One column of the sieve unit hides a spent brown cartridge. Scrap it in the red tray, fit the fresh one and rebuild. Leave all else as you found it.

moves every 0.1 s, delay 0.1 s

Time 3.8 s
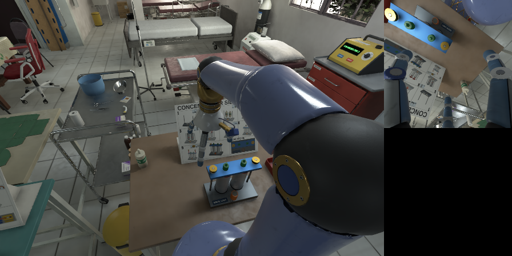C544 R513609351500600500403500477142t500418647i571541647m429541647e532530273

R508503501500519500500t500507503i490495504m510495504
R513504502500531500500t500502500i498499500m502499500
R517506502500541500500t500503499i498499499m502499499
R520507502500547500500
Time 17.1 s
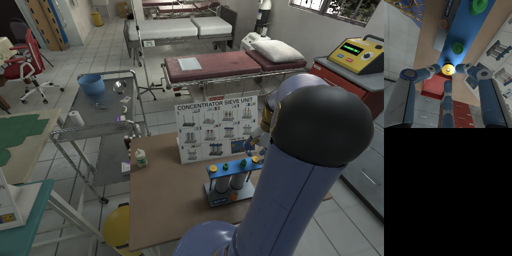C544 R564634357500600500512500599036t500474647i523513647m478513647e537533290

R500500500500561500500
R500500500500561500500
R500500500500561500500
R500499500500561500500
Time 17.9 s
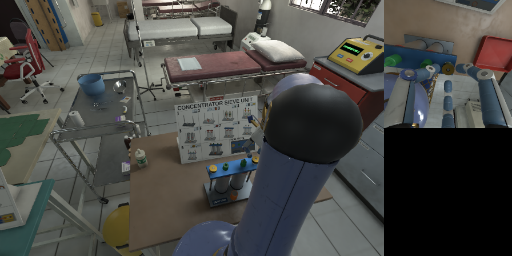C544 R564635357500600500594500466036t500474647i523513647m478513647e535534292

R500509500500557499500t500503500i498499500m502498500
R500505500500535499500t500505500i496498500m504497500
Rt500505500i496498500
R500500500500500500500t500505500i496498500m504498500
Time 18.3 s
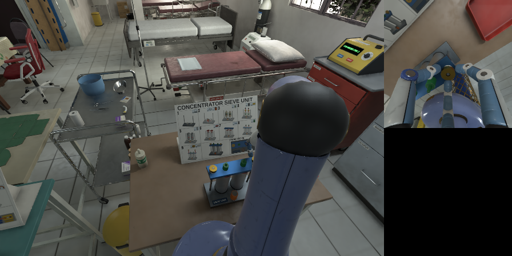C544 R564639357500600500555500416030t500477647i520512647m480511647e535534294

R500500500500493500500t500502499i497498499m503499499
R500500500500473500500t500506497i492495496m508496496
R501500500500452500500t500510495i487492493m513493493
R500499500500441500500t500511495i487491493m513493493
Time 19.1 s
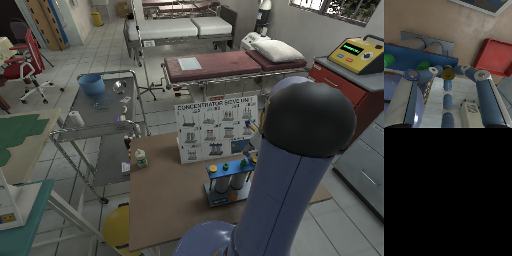C544 R564639357500600500599500517024t500480646i517511646m483509645e537534293

R500499499500439500500
R500499499500439500500
R500499499500439500500
R500499499500439500500
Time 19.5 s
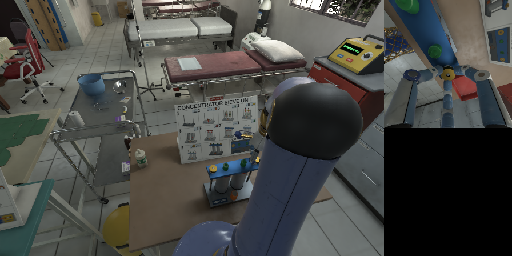C544 R564639357500600500549499587024t500480646i517511646m483509645e538534292

R500499499499439501500
R500499500499439501500
R500499500500439500500t500509496i489490493
R500499499501439500500
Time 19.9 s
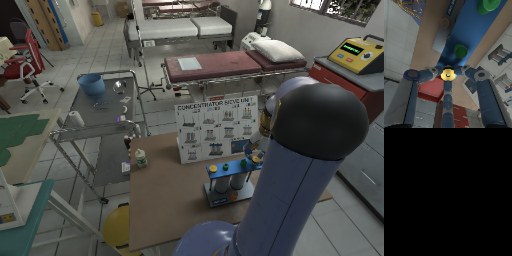C544 R564639357500600500462500593024t500480646i517511646m483509645e539534292

R500499499500438500500
R500499499500438500500
R500499499500439500500
R500499499500440500500
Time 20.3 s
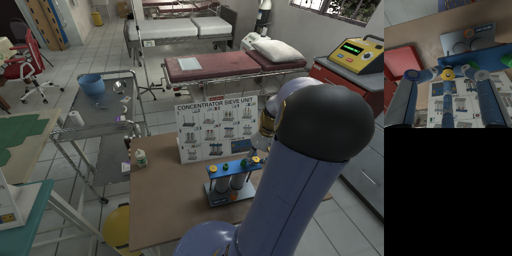C544 R564639357500600500404500528024t500480646i517511645m482509646e540534291

R500499499500443500500t500507497i492492495m511496495
R500499499500465500500t500502499i497497499m504499499
Rt500499500i500501500m500501500
R500499500500500500500i501501500m499501500
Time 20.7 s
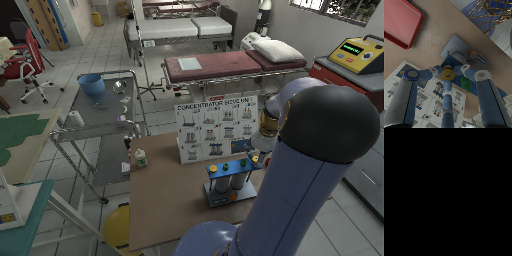C544 R564639357500600500406500465026t500479646i517511646m481509646e541534291

R500499500500506500500t500499500i502501500m499501500
R500496500500527500500t500498500i502501500m498501500
R500492500500548500500i502501500
R500488500500559500500
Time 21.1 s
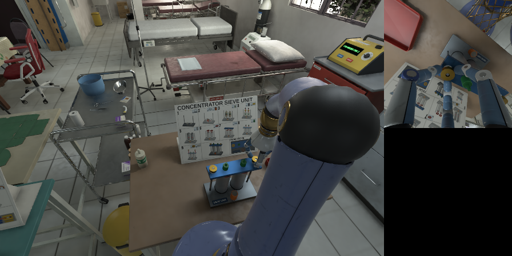C544 R564638357500600500400500490030t500477646i519512646m479511646e540534290

R500487500500561500500t500499500i502501500m499501500
R500492500500561500500t500498500i502500500m499502500
R500497500499561500500
R500500500499561500500i502500501
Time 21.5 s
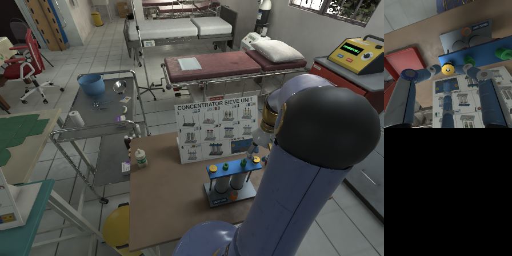C544 R564634357500600501430500571034t500475646i521513646m478512646e539533289

R500500500500561500500
R500500500500561500500m499500500
R500500500500561500500
R500500500500560500500t500499501
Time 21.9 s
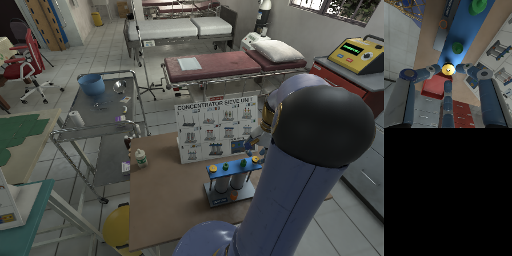C544 R564634357500600500512500599036t500474646i523513647m477513646e538533290

R500500500500561500500
R500500500500561500500
R500500500500561500500
R500499500500561499500
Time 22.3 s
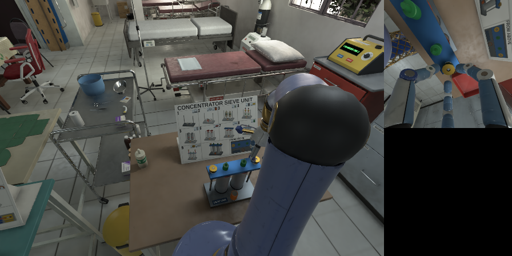C544 R564634357500600500585500553037t500473647i523513647m477513646e537533290

R500500500500561499500
R500506500500561500500
R500511500500561500500
R500512500500561500500
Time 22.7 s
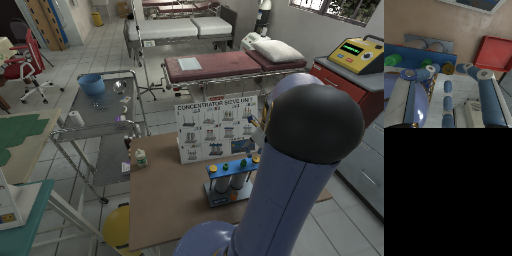C544 R564635357500600500594500466037t500473647i523513647m477513646e536534292

R500509500500557500500t500504500i497499500m502499501
R500505500500535499500t500506500i495497500m504498501
Rt500506500m504498500
R500500500500500500500t500502499i498499499
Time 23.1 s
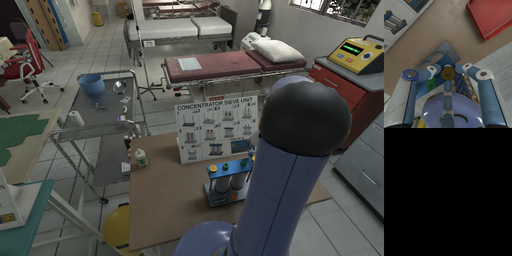C544 R564639357500600500555500416030t500478647i520511647m479512647e535534294

R500500499500498500500t500504498i495497498m505497498
R500500499500498500500t500507497i492495496m508495496
Rt500506498i494496497m506497497
Rt500507497i493495496m506497497
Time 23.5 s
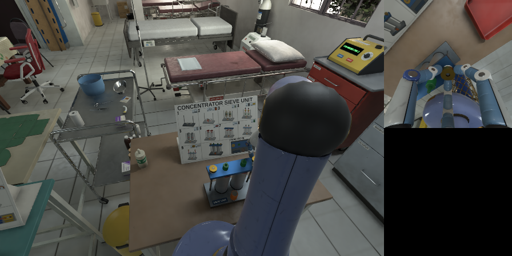C544 R564639357500600500557500418026t500479647i518511646m482510646e535534293

Rt500508497i491495496m508496497
R500499500500496500500t500509496i491494495m508496496
R500499500500475500500i491494496
R500499500500453500500
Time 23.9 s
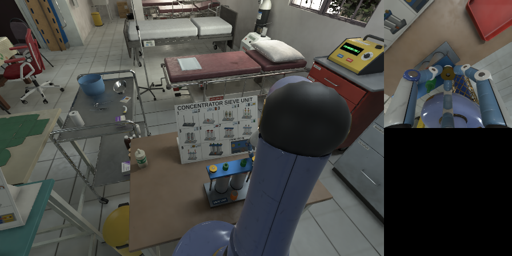C544 R564639357500600500568500427025t500479646i518511646m482510646e535534293

R500499500500441500500m509495496
R501499499500439500500t500509496i489492494m511494495
R500499499500439501500t500511495i488491493m512493494
R500499500500439501500i487491493m513493494
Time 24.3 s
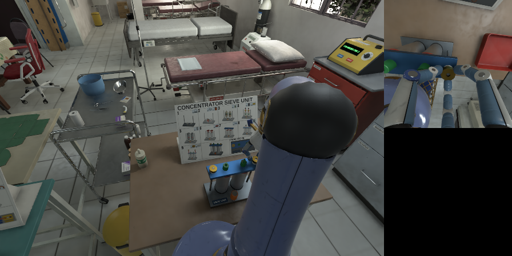C544 R564639357500600500600500505025t500480646i518511646m483510646e537534293

R500499500500439500500m512493494
R500499500500439500500
R500499500500439500500
R500499500500439501500
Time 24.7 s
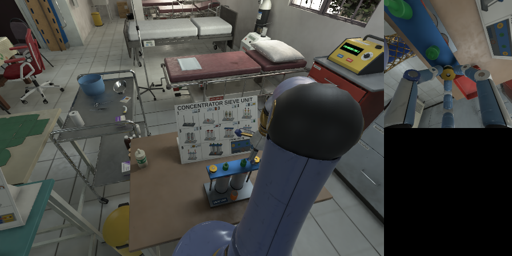C544 R564639357500600500558500581025t500480646i518511646m483510646e538534292

R500499499500439501500
R500499499500439500500
R500499499500439500500
R500499499500439500500
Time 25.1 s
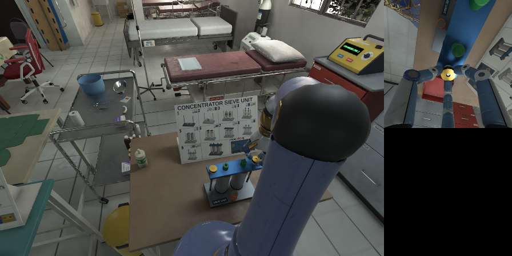C544 R564639357500600500473500596024t500480646i518511646m483510646e539534292

R500499500500438500500
R500499499500439500500
R500499499500440500500
R500499499500439500500
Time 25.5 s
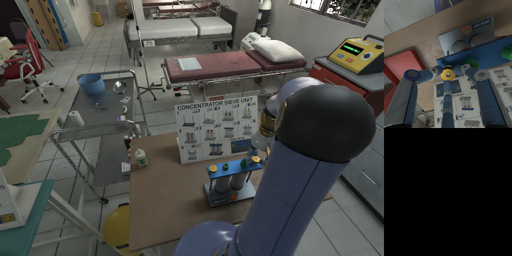C544 R564639357500600500408500539024t500480646i517511646m482510646e540534291

R500499499500439500500
R500499499500443500500t500508497i491492495m510495495
R500499499500464500500t500503499i497497499m504498499
R500499499500488500500t500499500i501500500m500501500e504500498
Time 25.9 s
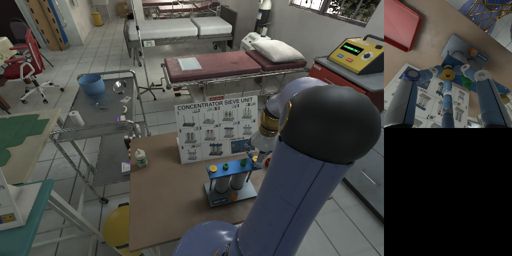C544 R564639357500600500406500465025t500479646i517510646m482510646e541534291

Ri501501500m499501500
R500499500500507500500t500499500i502501500m499501500
R500496500500527500500t500498500i502501500m499501500
R500492500500548500500t500497500i502501500
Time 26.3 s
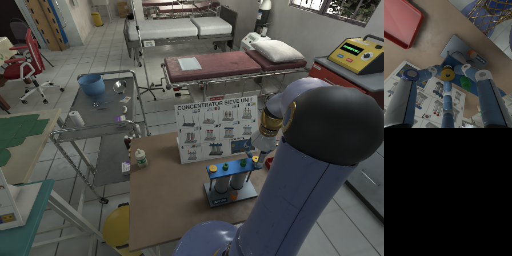C544 R564638357500600500402500481030t500477646i519512646m480511646e542534290

R500488500500558500500t500498500
R500488500499561500500i502501500m498501500
R500492500499561500500t500499500
R500497500500561500500i502501500m498501500
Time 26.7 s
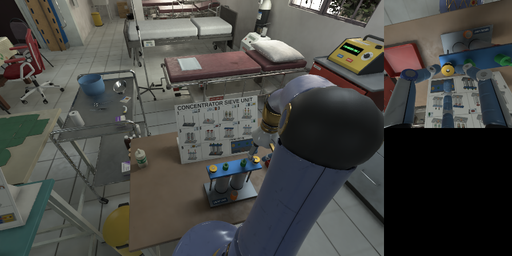C544 R564633357500600500422500563034t500475646i521513646m478512646e540533289

R500499500500561499500t500499500m499501500
R500500500500561500500t500499500
R500500500500561500500
R500500500500561500500
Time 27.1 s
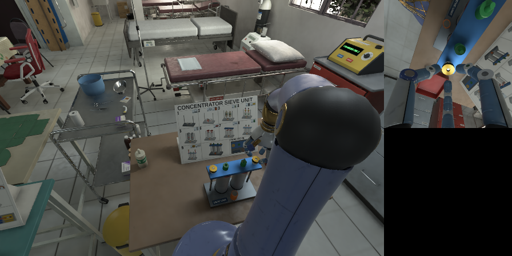C544 R564633357500600500501500600036t500474646i523513646m477513647e539533289

R500500500500561500500
R500500500500561500500
R500500500500561500500
R500500500500561500500
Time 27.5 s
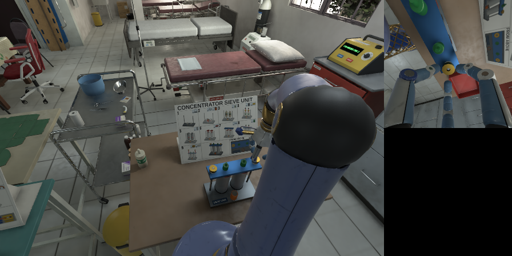C544 R564633357500600500579500562037t500474646i523513646m477513647e538533290

R500500500500561500500
R500500500500561500500
R500505500500561500500
R500510500500561499500
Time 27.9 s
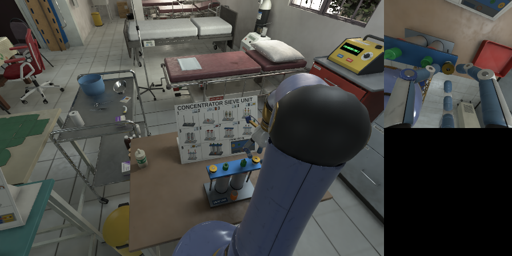C544 R564634357500600500597500477037t500474646i523513646m477513647e537533291

R500512500500561499500
R500510500500556500500t500502500i499499500m502499500
R500505500500535500500t500505500i497498500m504498500
Rm504498500
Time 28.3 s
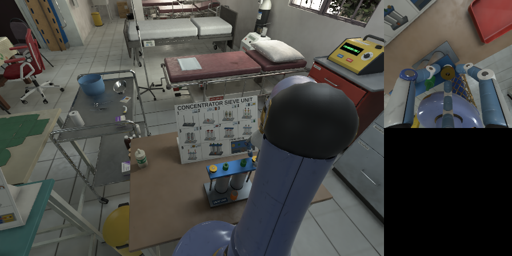C544 R564638357500600500556500417033t500476646i522513646m479512647e536534293

R500500500500500500500t500505500i497498500m504498500
R500500500500493500500t500499500i497498500m503498500
R500500500500473500500t500501500i499499500m501500500
R500500499500452500500t500504499i497498499m505498498
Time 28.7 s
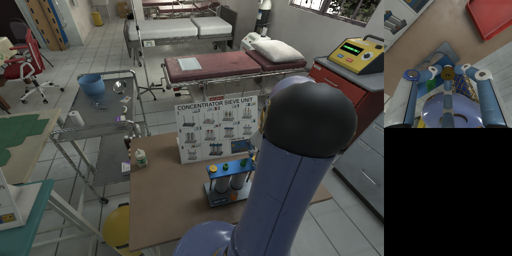C544 R564638357500600500568500427028t500477647i519511646m482510647e536534293

R500500500500441500500t500508497i493496496m509495495
R500499500500439500500t500511495i488493494m513493493
R500499500500439501500t500511495i487491493m513493493
R500499500500439501500t500511495m514493493
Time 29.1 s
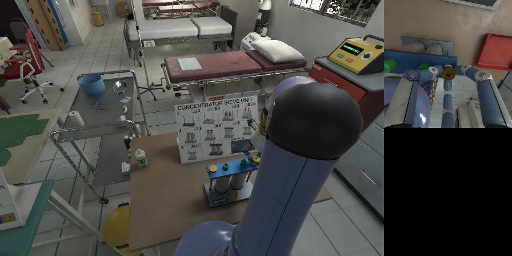C544 R564638357500600500600500505025t500480646i518512646m483509646e538534292

R500499500500439500500
R500499500500439500500
R500499500500438501500i487490493
R500499500500439501500
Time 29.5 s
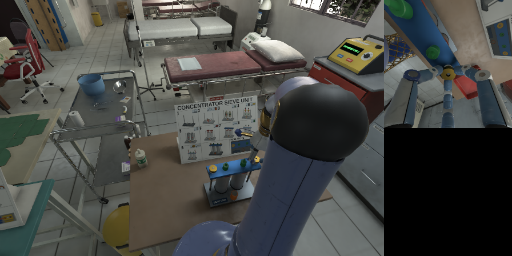C544 R564638357500600500558500582025t500480646i518512646m483510646e539534292

R500499500500439500500
R499499500500439500500
R499499500500439500500
R500499499500439500500
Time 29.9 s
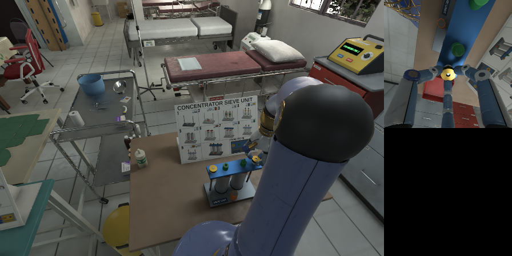C544 R564638357500600500472500596024t500480646i517511646m483509646e540534291

R500499499500439500500
R499499499500439500500
R500499499500440500500e506500498
R500499499499439500500
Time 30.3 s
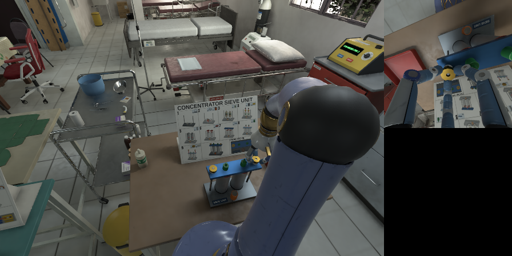C544 R564638358500600501408500539024t500480646i517511646m483509646e541534291

R500499499499438500500
R500499499500443500500t500508496i491492495m511495495
R500499498500465500500t500503499i497497499m504498499
Rt500499500i500501500m499500500
